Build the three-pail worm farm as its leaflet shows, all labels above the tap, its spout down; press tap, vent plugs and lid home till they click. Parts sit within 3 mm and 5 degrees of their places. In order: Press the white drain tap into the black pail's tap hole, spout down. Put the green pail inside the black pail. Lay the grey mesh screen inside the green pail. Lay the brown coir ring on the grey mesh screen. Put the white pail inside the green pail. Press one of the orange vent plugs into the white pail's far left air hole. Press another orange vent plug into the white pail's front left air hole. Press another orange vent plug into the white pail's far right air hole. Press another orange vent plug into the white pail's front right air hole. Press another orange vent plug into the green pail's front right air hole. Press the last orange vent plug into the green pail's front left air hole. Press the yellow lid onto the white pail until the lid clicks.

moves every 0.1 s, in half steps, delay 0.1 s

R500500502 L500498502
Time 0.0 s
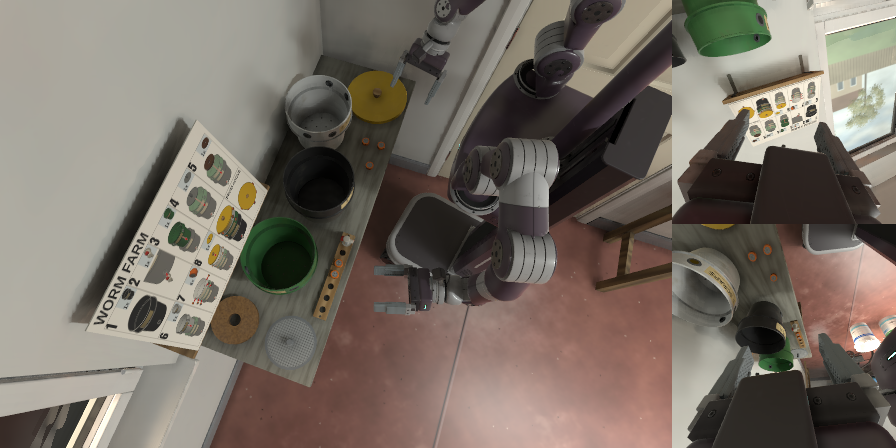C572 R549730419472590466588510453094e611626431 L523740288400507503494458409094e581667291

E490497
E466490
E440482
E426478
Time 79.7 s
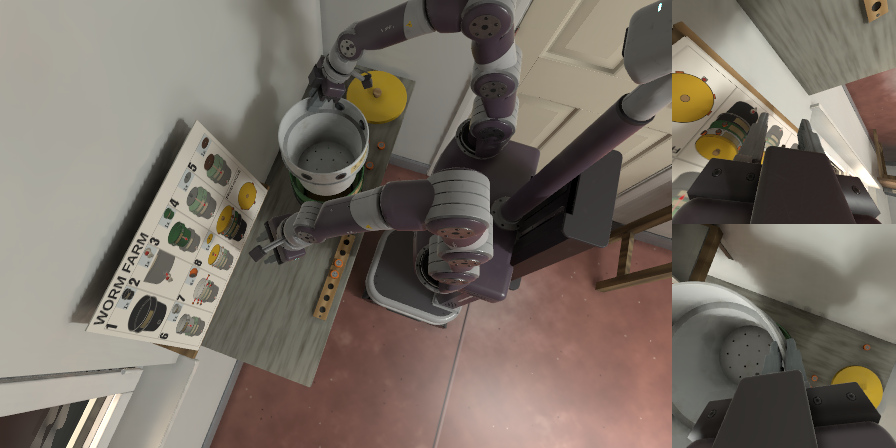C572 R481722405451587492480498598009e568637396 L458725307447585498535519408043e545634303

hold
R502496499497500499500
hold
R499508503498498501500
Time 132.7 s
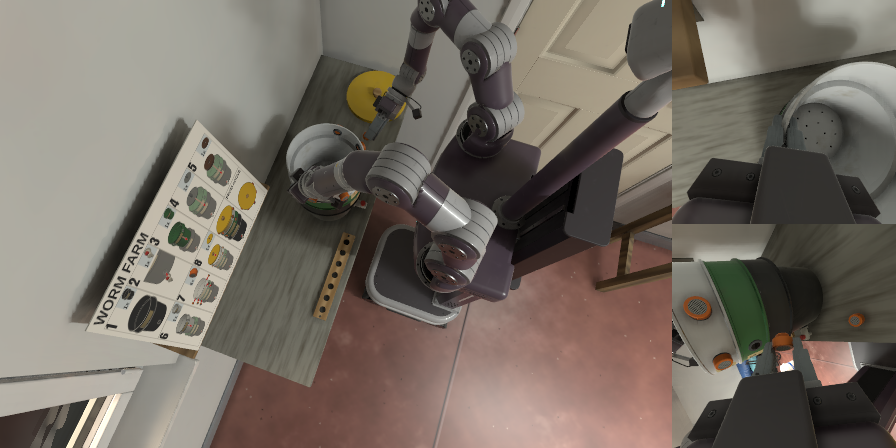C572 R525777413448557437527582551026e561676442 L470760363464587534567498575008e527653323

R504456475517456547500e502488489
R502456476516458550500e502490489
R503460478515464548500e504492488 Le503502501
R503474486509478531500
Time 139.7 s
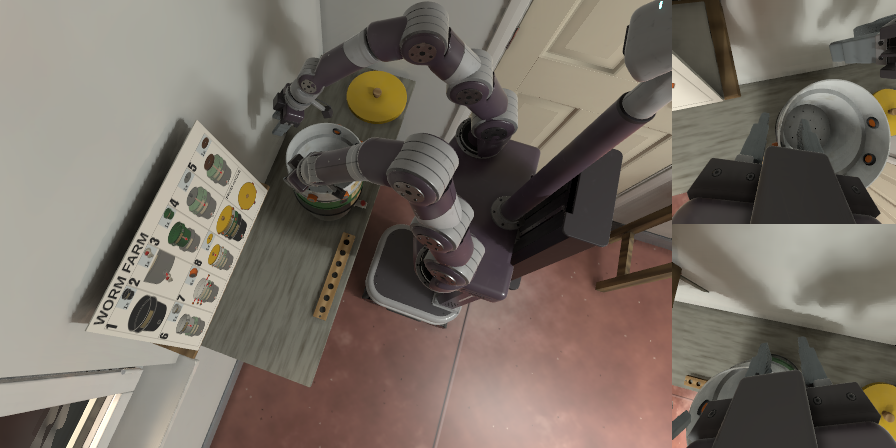C572 R457742402450587498496500600040e543652396 L471739362463587533566500575041e535638319

R503498501 L504498499
R503498503
hold
hold
hold
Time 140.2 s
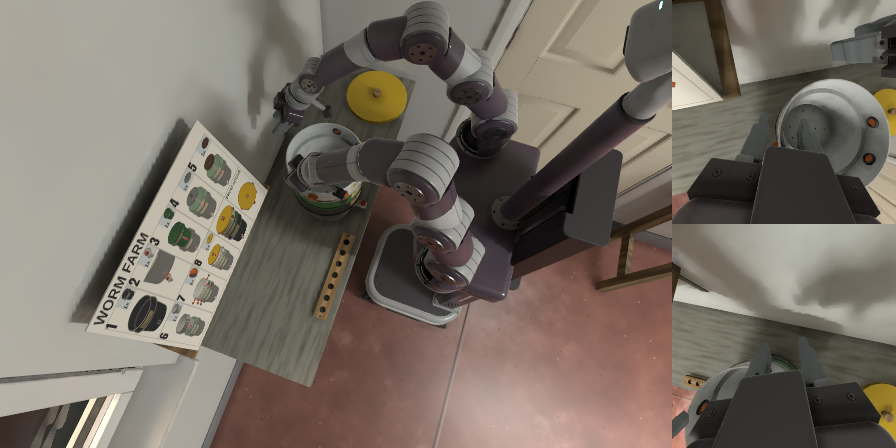C572 R457742403450587498496500600040e543652396 L471739362463587533566500575041e535638319

B498499500
B490494500
B478487501
B466480501
B458475501
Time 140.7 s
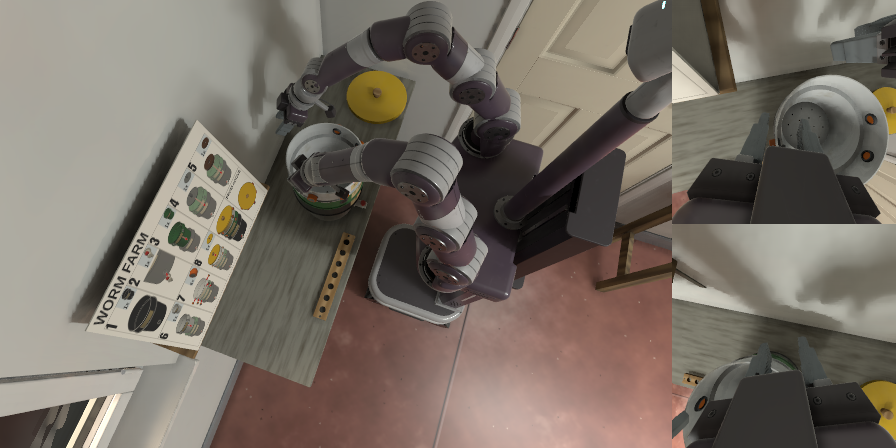C572 R461742403451587498496500600040e549652397 L475740362463587533566499575041e541638319

B456473501
B460475501
B470482501
B482489501
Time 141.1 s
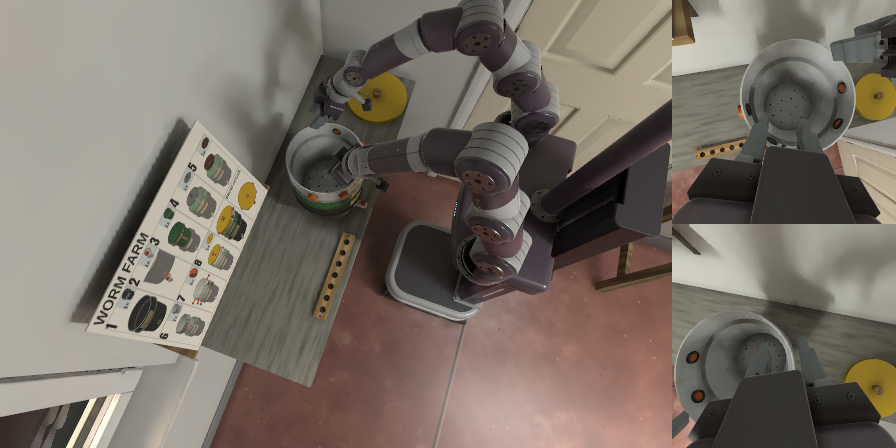C572 R487741408450586498496500600040e573652402 L501739367462586533566500575041e565639324

hold
hold
L495502498
hold
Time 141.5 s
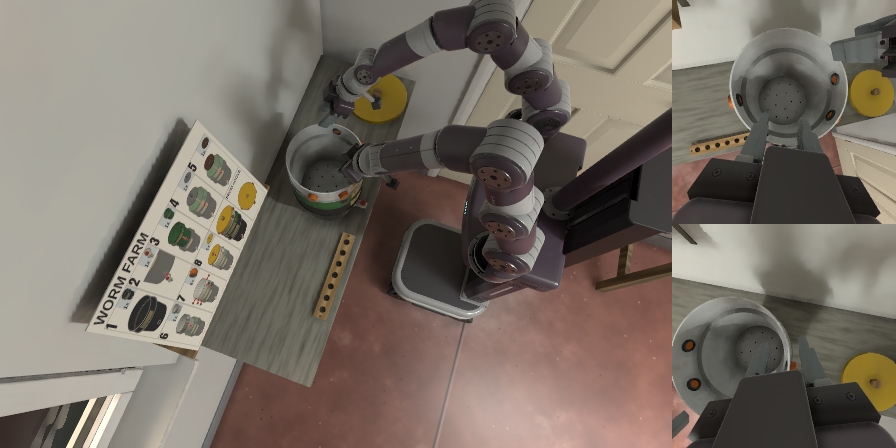C572 R488742408450587498496500600040e574652402 L502740367463587533566499576041e566639325

hold
R508488499501500502488 L534496511515476488500
R503484497 L555500518527452474500
R501488497 L561502521529446468500
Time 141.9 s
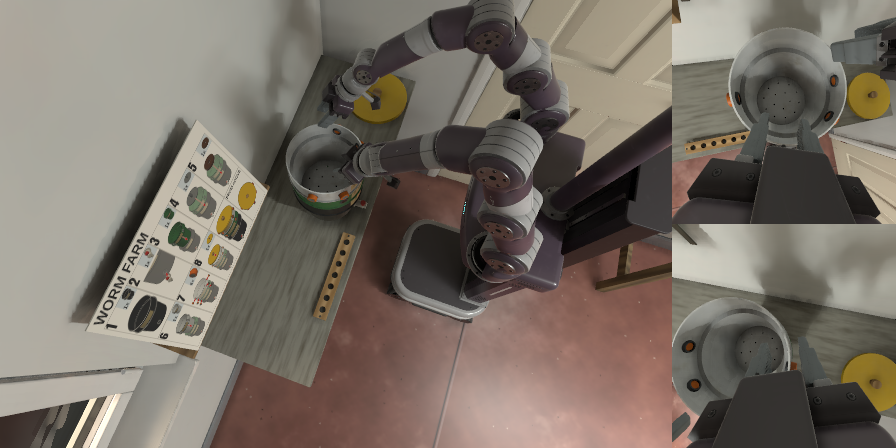C572 R488741408450586498496500600038e575652402 L505739368463586534559494580041e568638324

L561506523531446468500
L560512525528446467500
L558516526525448468500
L555526529522452467500
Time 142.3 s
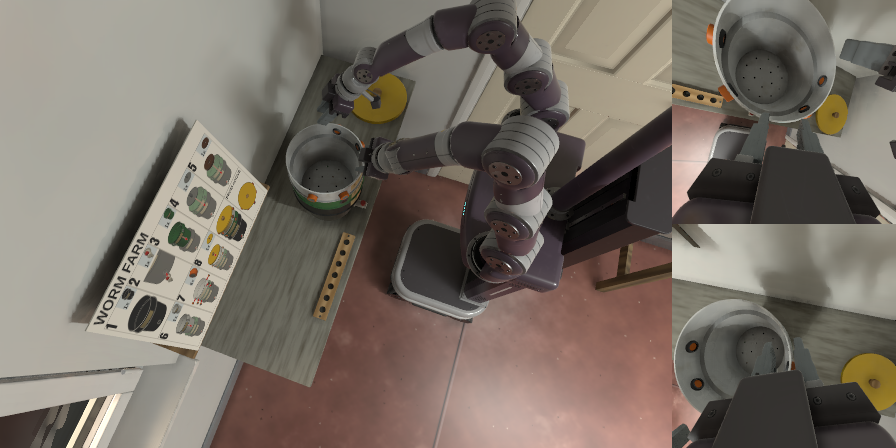C572 R488740408450586498496500600028e575651402 L518741374468586539517465592041e572637325

L549536531518456468500
L543546536515458469500
L538552540513460470500
L533556539513458470500
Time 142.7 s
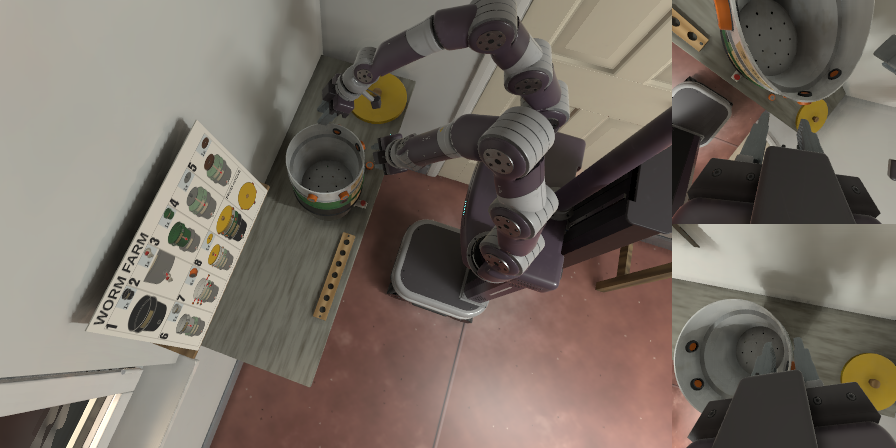C572 R488740408450586498496500600028e575651402 L529750382476588540470454583041e570641334

Re499500503 L529558539513454470500e484544544
L522558537513448470500
L516558533515444471500
L508554529517440475500
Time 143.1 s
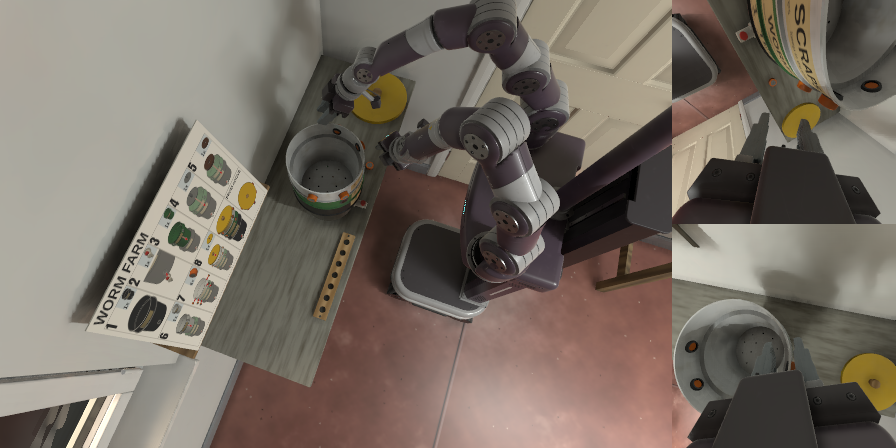C572 R488740408450586498496500600028e575651402 L534762390480590540437457564041e568648342

L503552527517438477500
L502552523518436479500
L499552522519434481500
Re497502499 L497554520517434483500e503554533
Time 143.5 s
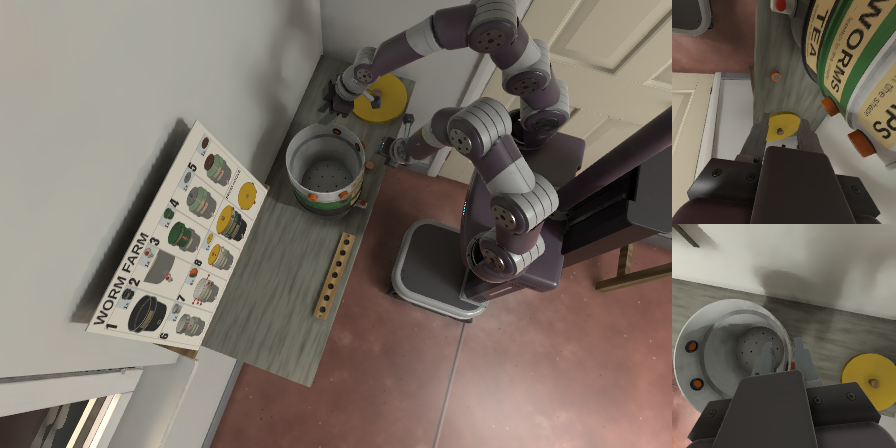C572 R488740408450586498496500600028e575651402 L535775396477588541408466522041e566659349

L497556520517434488500
L497558520516436492500
L497564520517434494500
L500566523520434495500
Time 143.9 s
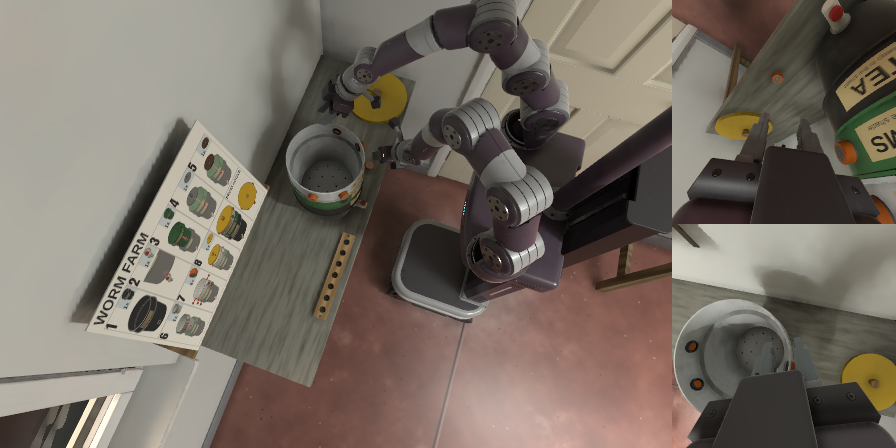C572 R488740408450586498496500600028e575651402 L534787400466587537407477470041e567672358

L501564527521436499500
L501562527522438503500
L502560525525438504500
L506556521529438503500
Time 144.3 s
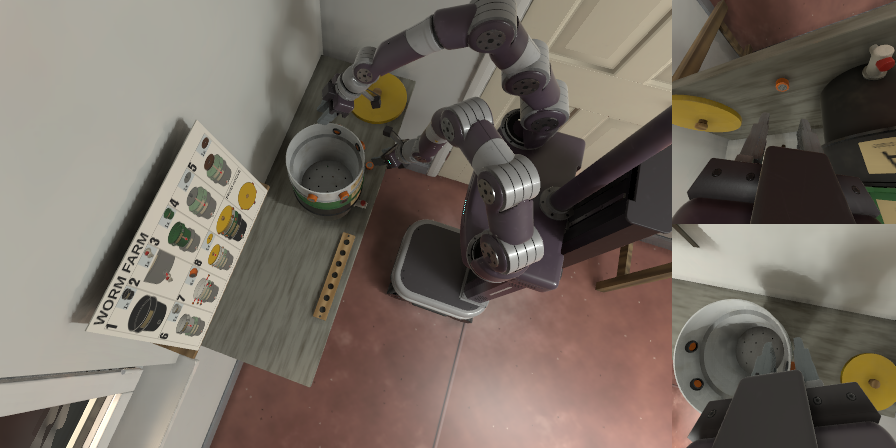C572 R488740408450586498496500600028e575651402 L534804407449581528438488423041e573692372

L507550514527444503500
L505528507516466503500
hold
L500500500503500501500
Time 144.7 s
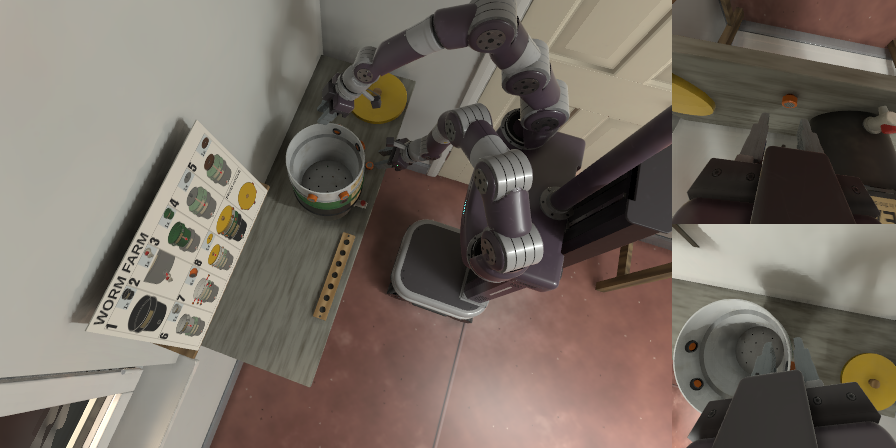C572 R488740408450586498496500600028e575651402 L535812410440577521466499406041e577702376

hold
hold
L501498497500500500500
hold
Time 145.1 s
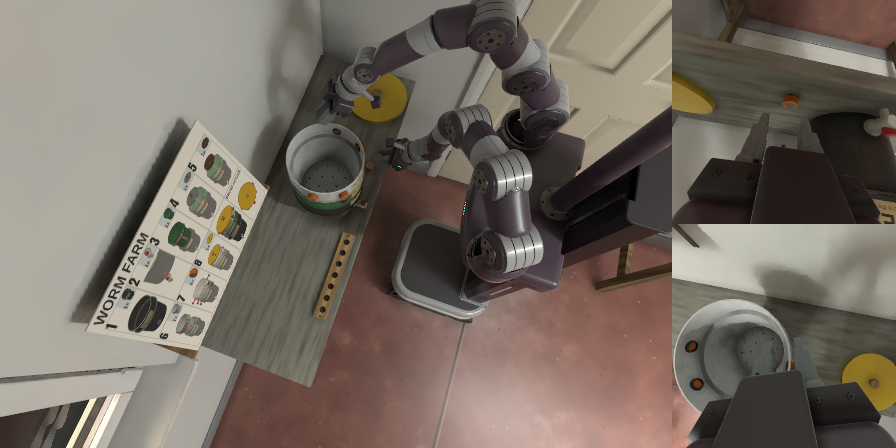C572 R488740408450586498496500600028e575651402 L535813410439577521467500406041e577702376

R501498496
hold
R501498496
hold
hold
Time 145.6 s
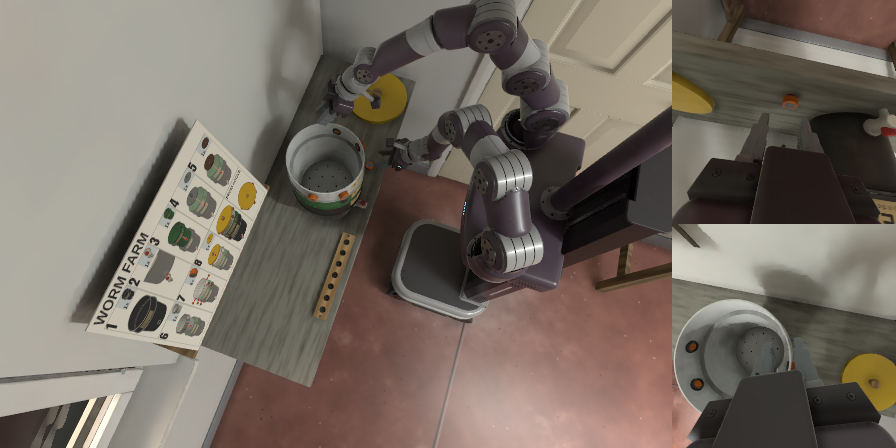C572 R488740408450586498496500600028e575651402 L535813410439577521467500406041e577702376

hold
R489524500500494500500 L477512502
R477548502500490500500 L455528503
R480556503 L453536504
R494552500500498500500 L465536504
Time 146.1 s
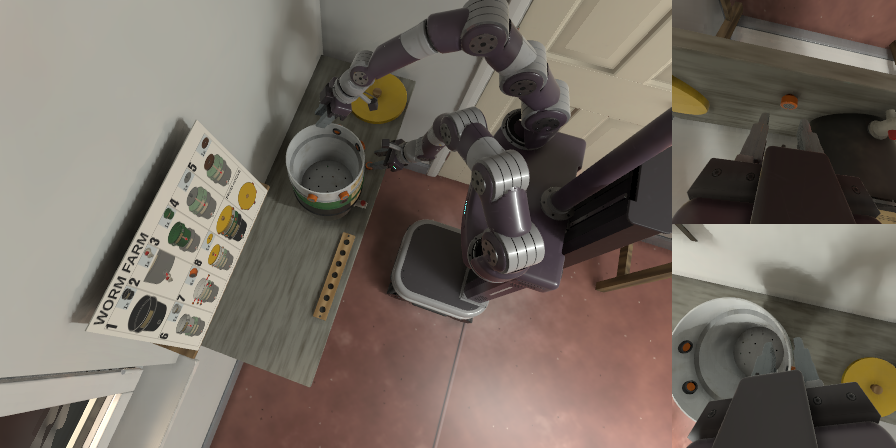C572 R486745408450587496492500600028e571655403 L530816410439577521467500406041e574706376

R504548499 L485532501
R506542498 L499524498
R503526497 L503514497
hold
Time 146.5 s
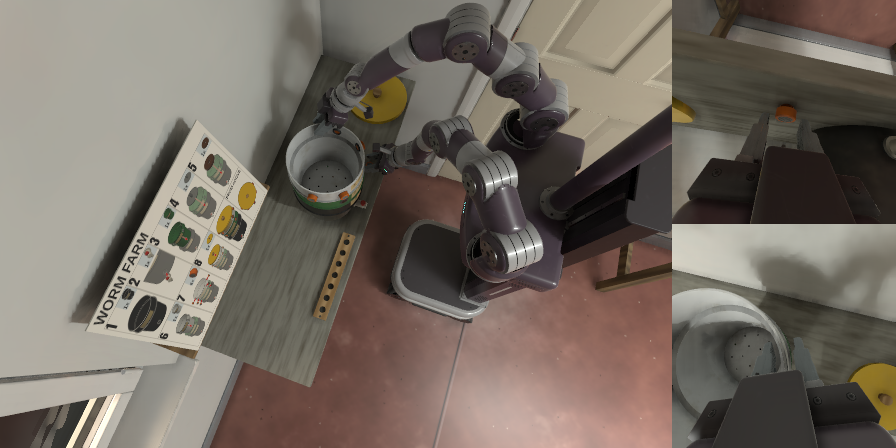C572 R485756408450587495491500600028e566661404 L525823411439577521467500406041e571714376

R501498497 L500498500
hold
R502498499500500500472 L501498497500500500460
L501498497500500500460
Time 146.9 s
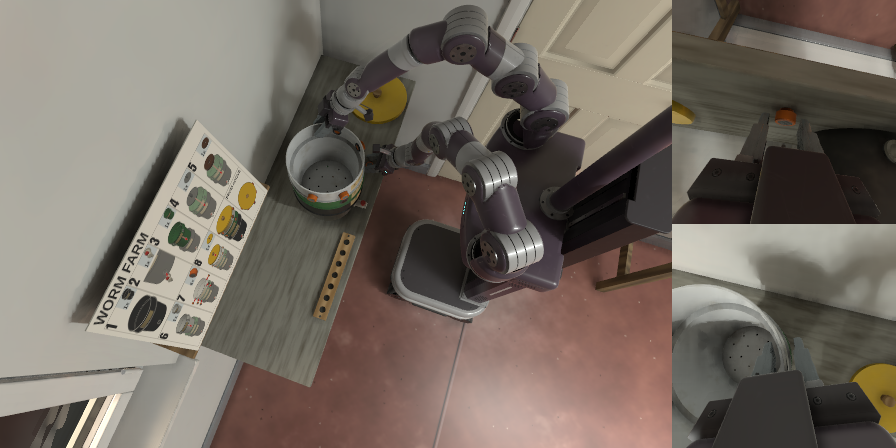C572 R485758408450587495491500600028e566662404 L525824411439577521467500406041e571715376

L501498497500500500470
hold
hold
hold
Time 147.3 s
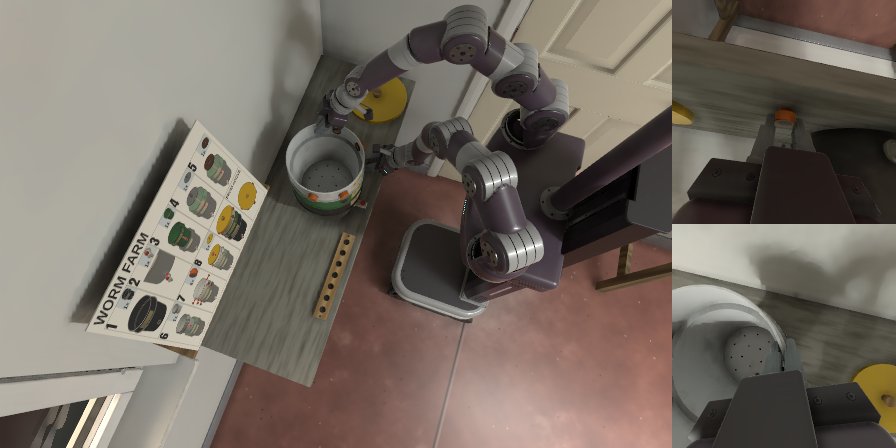C572 R485758408450587494491501600008e566662404 L525824411439577521467500406026e570714376

L502470495499504503500
L504442488493512505500
L508442474480530509500
L509456459469548515500
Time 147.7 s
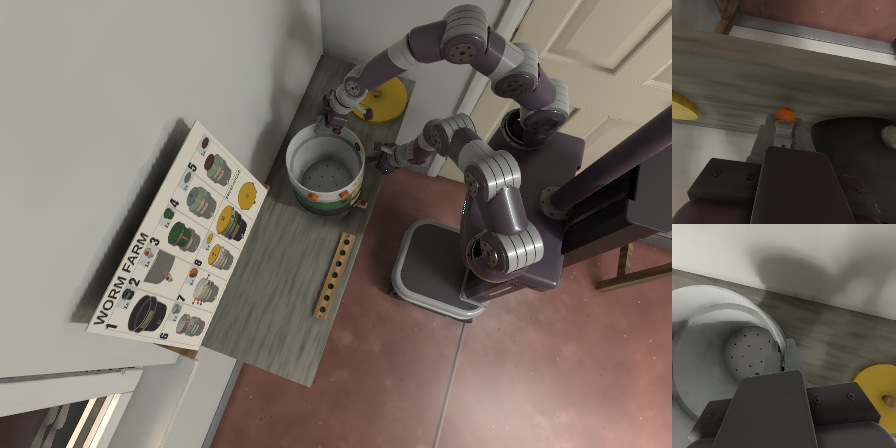C572 R485758408451587494491502600008e566662404 L526816409439576523459495409026e571705374

L510464452464556517500
L512466451462558520500
L513468453462558520500
L513468453465558521500
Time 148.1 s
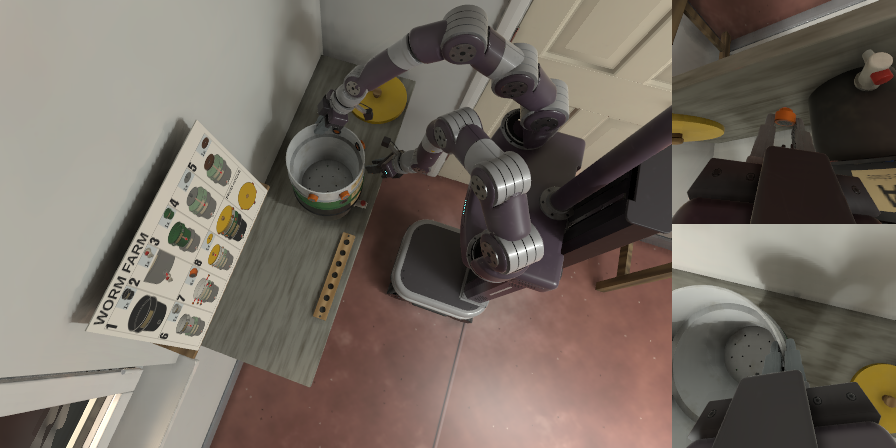C572 R485758408451587494490502600008e566662404 L528808399441575528428466439026e569695370

L512468451464558524500
L510468452464556524500
L508466452464558525500
Re500500500 L507468453464556525500e481472481
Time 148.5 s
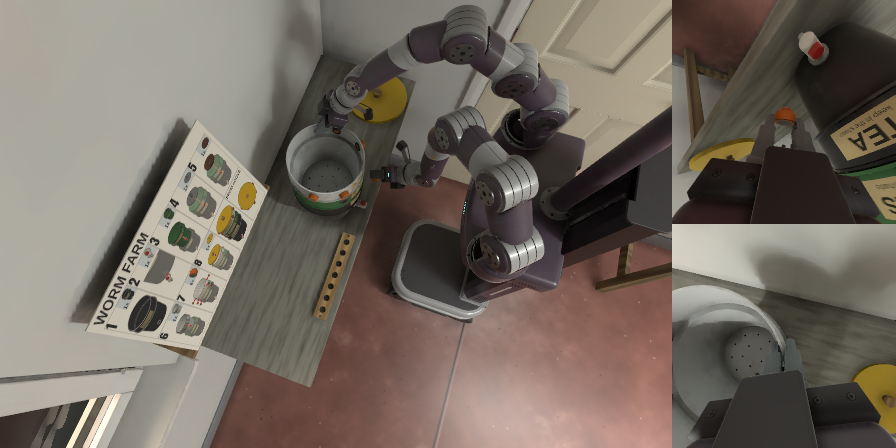C572 R485758408451587494490502600008e566662404 L531802390442574534419445480026e568690366

L505466454465556527500e478472480
L503466454466556529500
L501466455466556529500
L497466456466556529500
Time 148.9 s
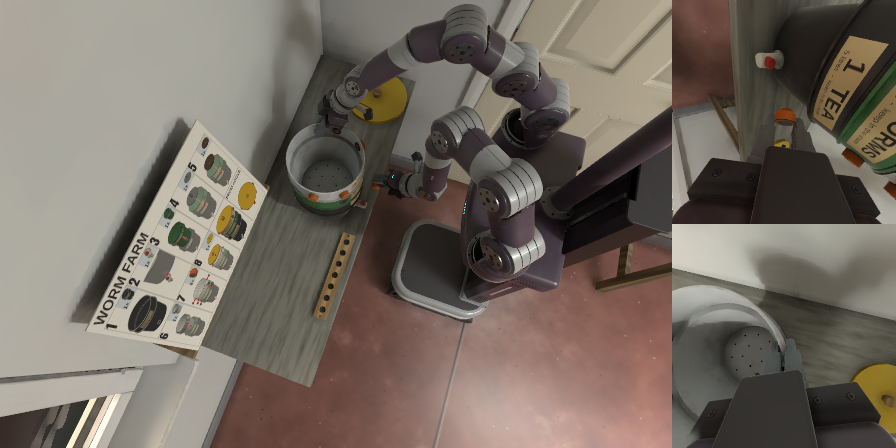C572 R485758408451587494490502600008e565662404 L532794379443572540437431535026e563682359

L493466456465556532500
L491466457465556534500
L488464460467554533500
L483464459468554535500
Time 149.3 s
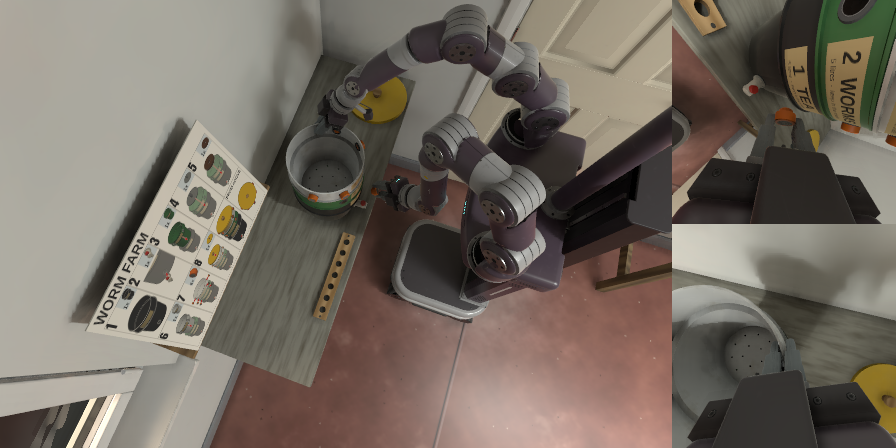C572 R485758408451587494490502600008e565662404 L531787370445570545477435573026e556676349

L479464459469554537500
L478464461469552537500
L476464462469552537500
L474464463469550537500
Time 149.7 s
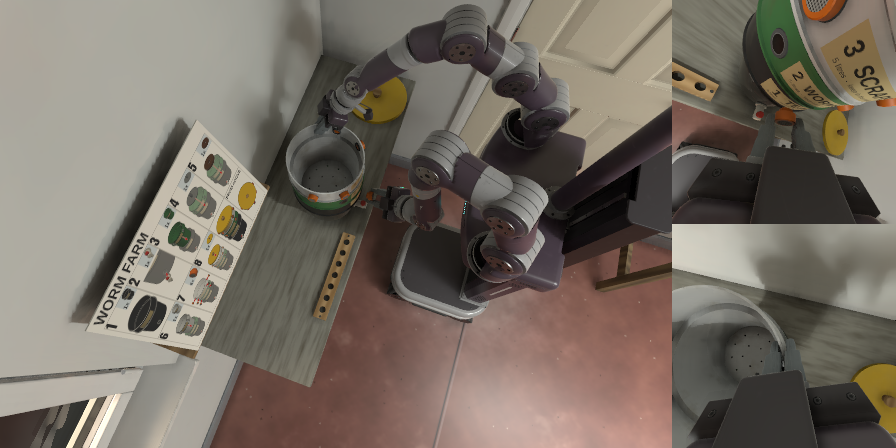C572 R485758408451587494490501600008e565662404 L527780363447568551520452585026e551672339

L472464463467550539500
L472464463469550539500
L470464464470550540500
L471464466471550542500
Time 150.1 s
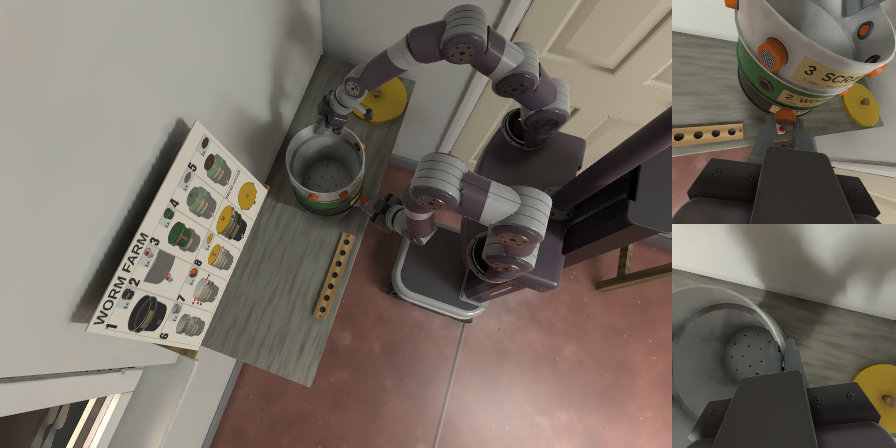C572 R485758408451587494490501600008e565662404 L520771354449565556567489574026e548663320

L471464466471548542500
L473464467472544540500
L486478479482526526500
L495492493494508508500
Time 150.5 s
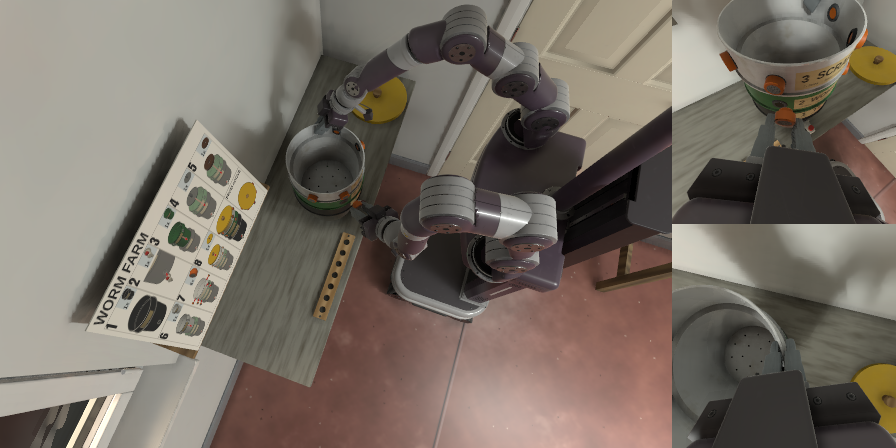C572 R484758408451587494490501600008e565662404 L514764347450562561585522548026e550659311

hold
L503498501500500500500
hold
L501504502
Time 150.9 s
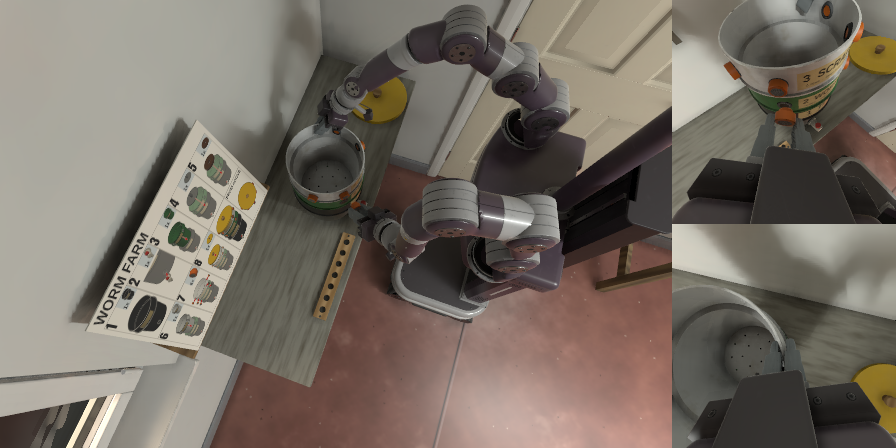C572 R484758408451587494490502600008e565662404 L513764346450562561586526544026e550659310

L489532506
L479560512
R502500499 L475558520
R503498497 L478540523
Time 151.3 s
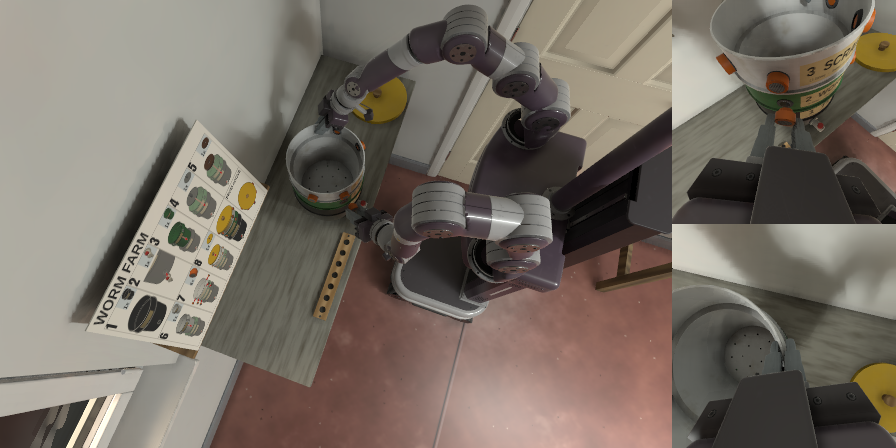C572 R485758408451587494491501600008e565662404 L510771348451562561586526543026e544666312

R507498495 L488520519
R509498495 L495504517
R507498495 L496496514
R506500494 L496496512
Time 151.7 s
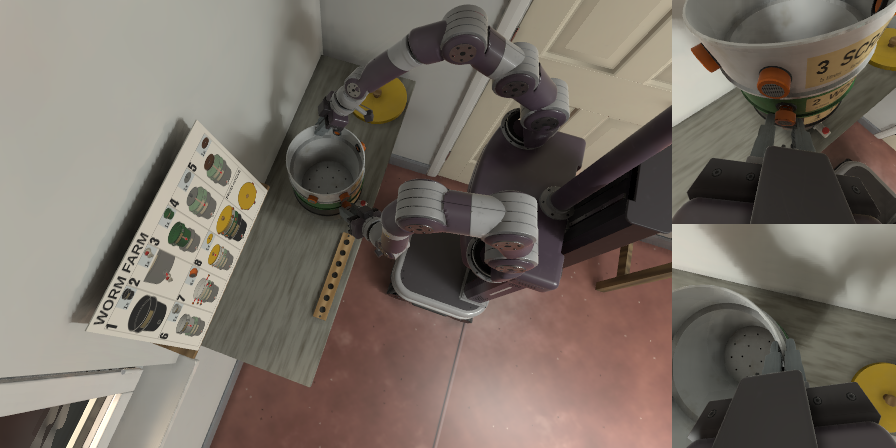C572 R485757407450587494491501600008e566661404 L506776352450562561586526544026e541671316

R506502494 L495496515
R507504491 L495496515
L494496513
hold
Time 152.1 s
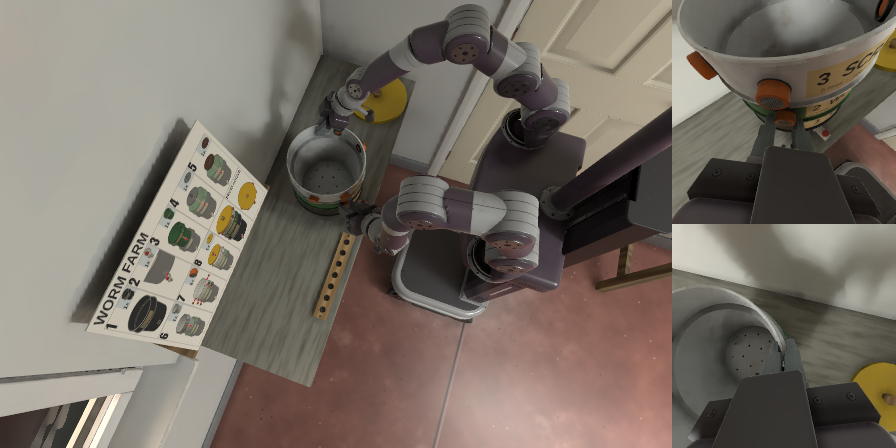C572 R485757407450586495491500600008e566660403 L506777353450562560586526544026e541671318

L497494510
hold
R504508494
R503508501 L497494503
R501506508 L499494498
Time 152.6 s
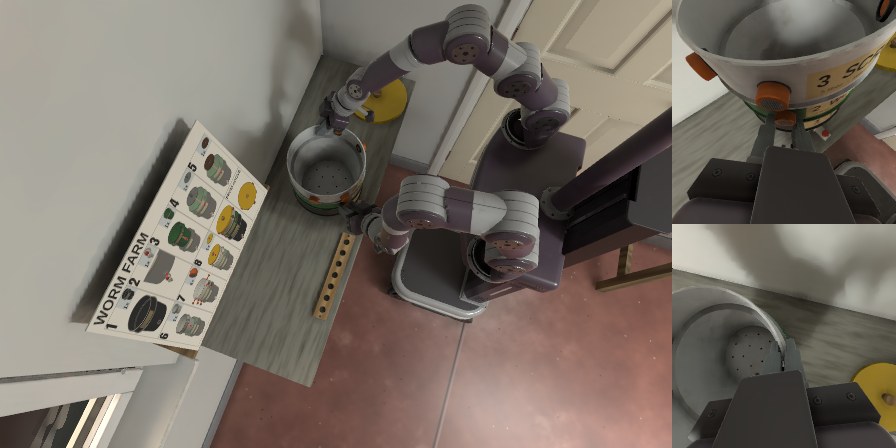C572 R485757406450586495491500600008e566660403 L506777354450563560586526544026e541671318

R499504509
hold
hold
hold
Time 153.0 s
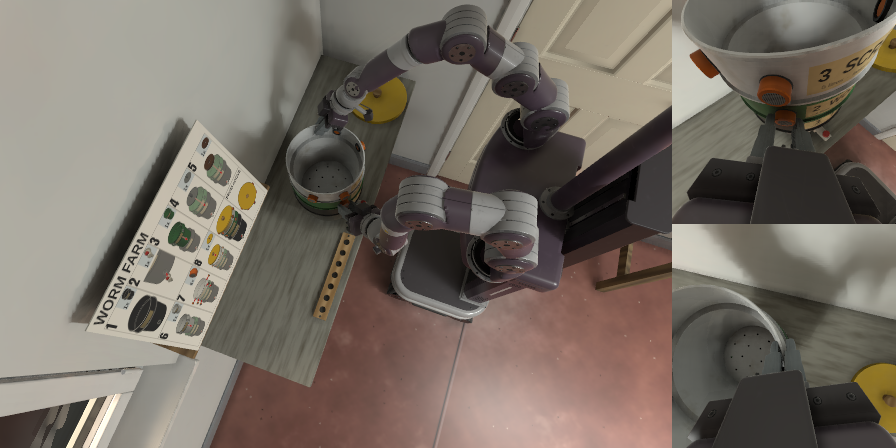C572 R485758408451587494491501600008e566661404 L506776353450562561586526544026e541671317

hold
hold
R503498503
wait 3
R503498503503500501540 L504496499500500500514
R503498503503500501540
R504500501503500501540
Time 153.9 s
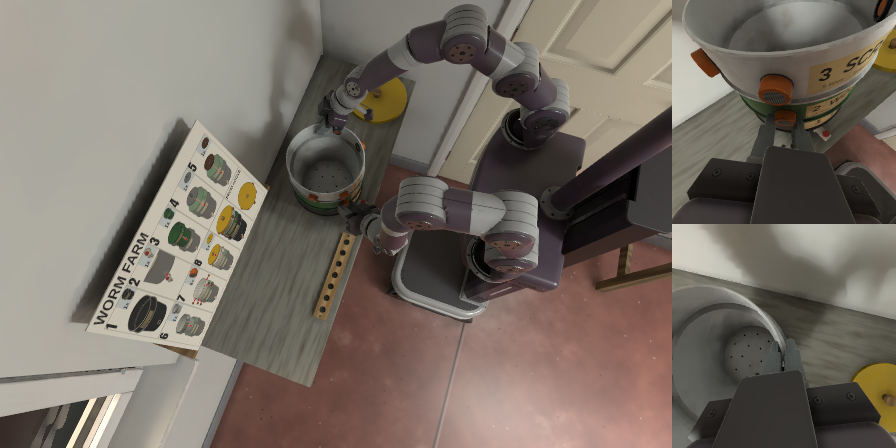C572 R485758408451587494491501600010e566661404 L506776353450562561586526544028e541671317

R504500499503500501515
hold
R503498501
R504470501 L502486482499500503500
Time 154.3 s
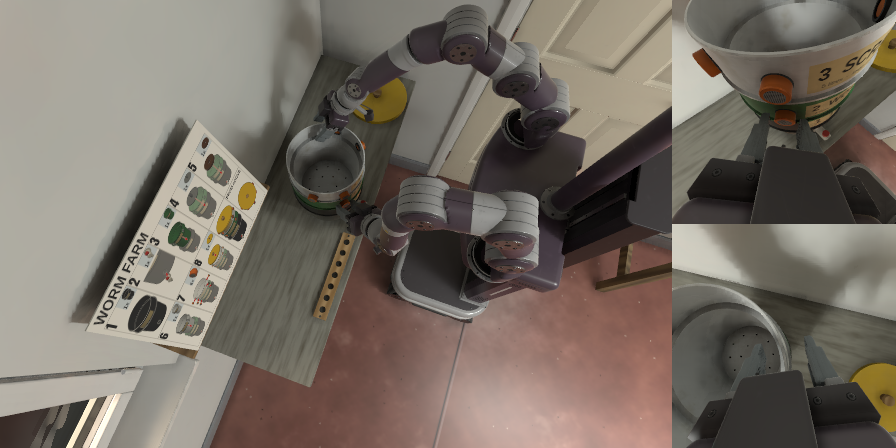C572 R485758408450587496491500600056e566661404 L506776353450562561586526544040e541671317

R509418501 L505460449494500508500
R521404512494510500500 L491432439490498514500
R534430530483530500500 L462406458485498518500
R544478552475546501500 L439394479481496519500
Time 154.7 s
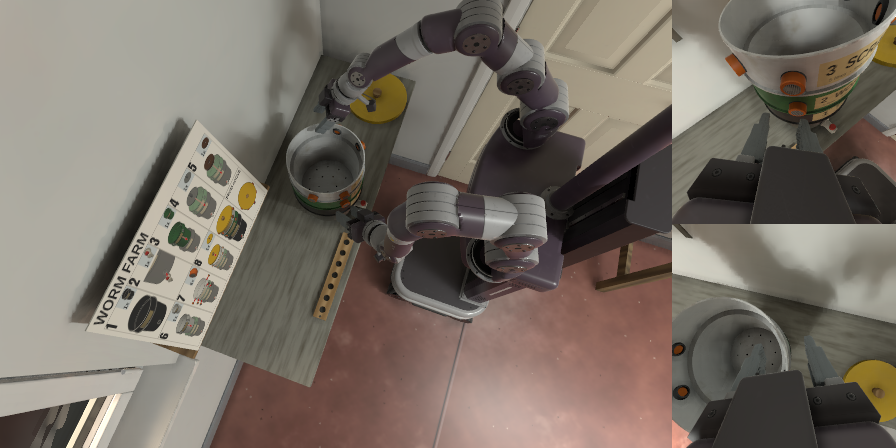C572 R488743410450586496497503600056e575651405 L504765343445561557583535543040e549659310

R547514566468556501500 L430392487480496522500
R551532571464562500500 L428390488480496522500
R555536570464564500500 L428388483480496522500
R556538567465564502500 L432386482480496522500
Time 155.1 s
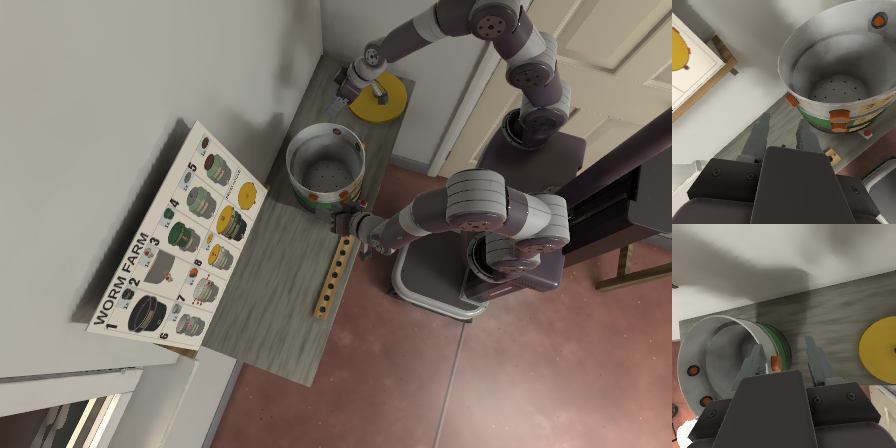C572 R498746424447585496539528588056e579650412 L488742340434559546575554538040e562645310

R557540565465564502500 L434386481480496522500
R555542565464562500500 L448412485485496518500
R550544563465562502500 L476458494493498509500
R549548559463562503500
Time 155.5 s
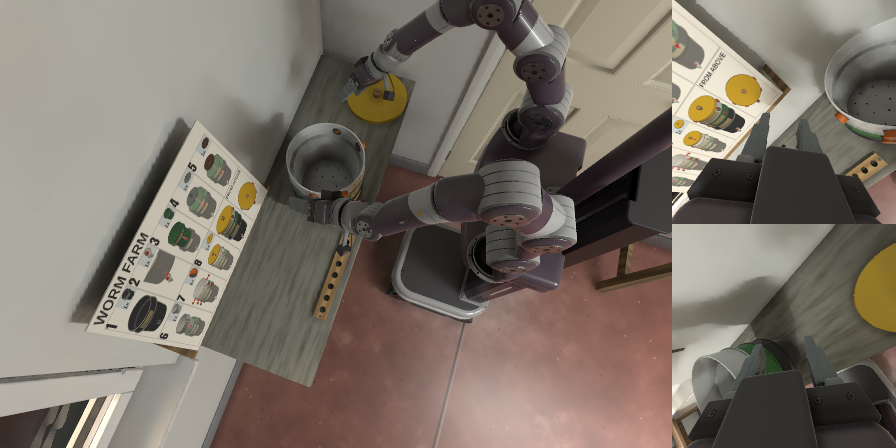C572 R509755439445583498572549549056e581654421 L475722336426555538566568532040e568641310

R548550557463562503500
R545552554463560503500 L501498497
R542554553461560503500
R542558553461560503500 L502498499
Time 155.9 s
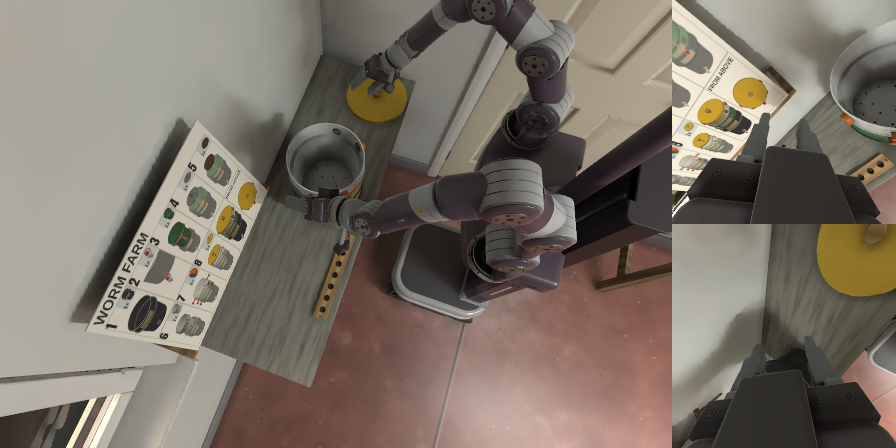C572 R519767452443582500582557495056e583662431 L475721336425555537566568531040e568641310

R542560553462560505500
R542562551462560505500
R541562549462560505500
R538564548460560506500
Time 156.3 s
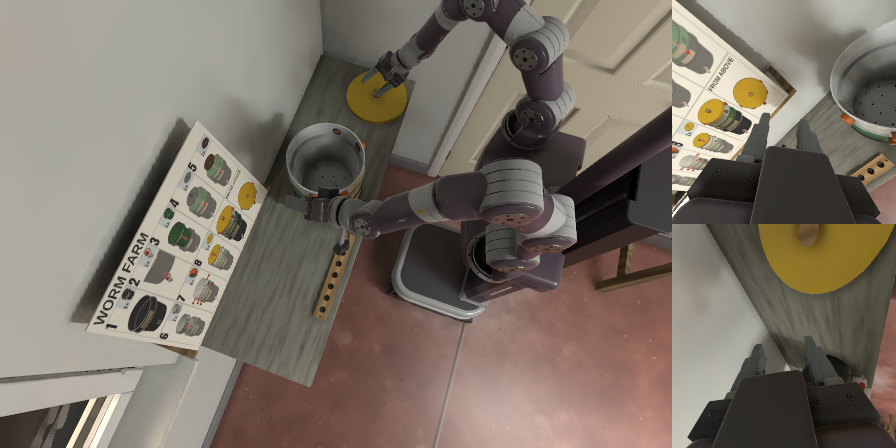C572 R527779462441580501569551449056e584670440 L475721336425555537566568531040e568641310

R536564549460558506500
R536562549460558506500
R538562548460558506500
R538564548460558506500
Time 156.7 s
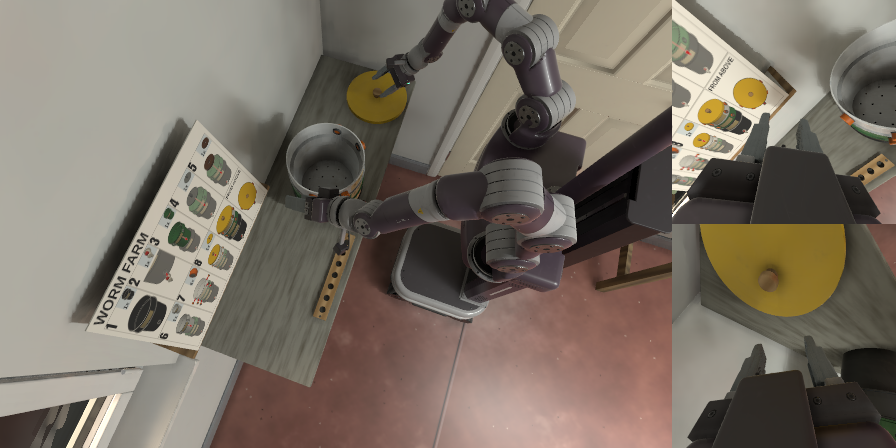C572 R535794474438578502534530411056e586684453 L475721336425555537566568531040e568641310

R537564550460558506500
R529548539468546505500
R514520516486522503500
hold
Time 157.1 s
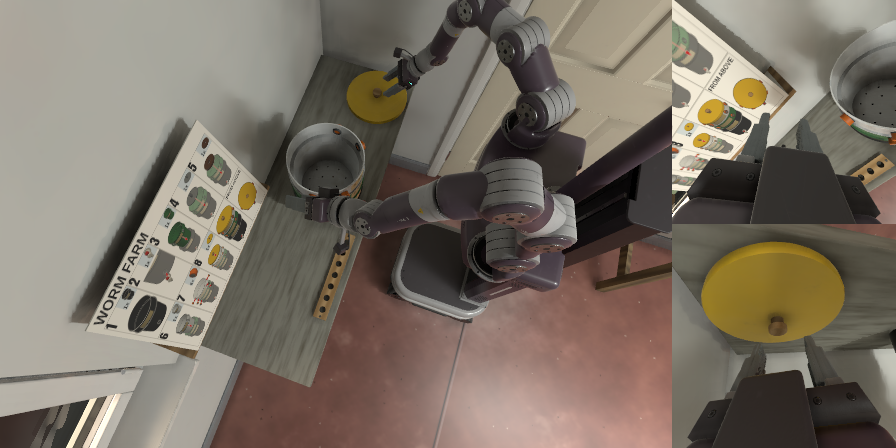C572 R543808484436577504494501400056e592697462 L475721337425555537566568531040e568641310

hold
hold
hold
hold
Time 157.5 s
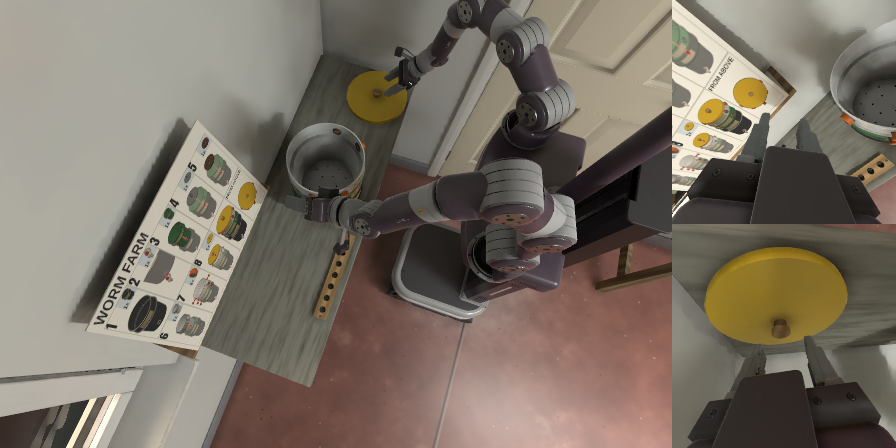C572 R543808484436577505492500400056e592698462 L475721336425555537566568531040e568641310

R499498498
hold
hold
hold
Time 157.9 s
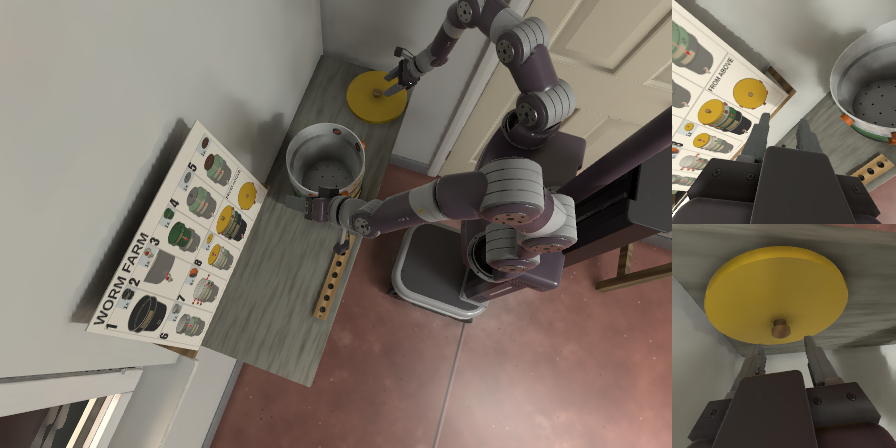C572 R543808484436577505492500400056e592698462 L475721336425555537566568531040e568641310

R475510502
R451522507
R454530508
R466536506
